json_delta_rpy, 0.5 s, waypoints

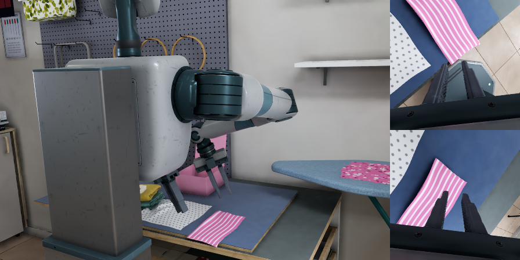R 551 -14 121, 15 -32 -94, 41 -84 35, 29. L 359 65 116, 9 -41 -91, -48 -82 32, 29. Base. Camera -723 -638 657, 85 50 -20, 50 -87 -4

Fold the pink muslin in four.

{"right": {"position": {"x": -85.7, "y": -43.5, "z": -9.8}, "rotation": {"roll": 7.5, "pitch": -2.5, "yaw": 33.4}, "grip": 0.26}, "left": {"position": {"x": -9.8, "y": -1.0, "z": -16.8}, "rotation": {"roll": 20.8, "pitch": -15.1, "yaw": -31.0}, "grip": 0.26}, "base": {"forward": 0.0, "left": -0.1, "turn_left": 0.0}}
